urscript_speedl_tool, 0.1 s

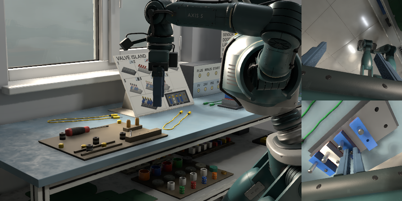R 478 392 2171, 1 100 0, 94 -1 35, 8. L 23 216 1073, 0 100 0, 8 0 100, 110. Base. Camera 475, 0 21 98, 100 -1 0

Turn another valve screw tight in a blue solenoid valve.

speedl(in_tool([0.000, 0.000, 0.000, 0.01, 0.00, 2.17]), a=5) # right
rq_move(255) # right
speedl(in_tool([0.000, 0.000, 0.000, 0.00, 0.00, 0.00]), a=5) # left
rq_move(0) # left
set_base([0.000, 0.000, 0.00])
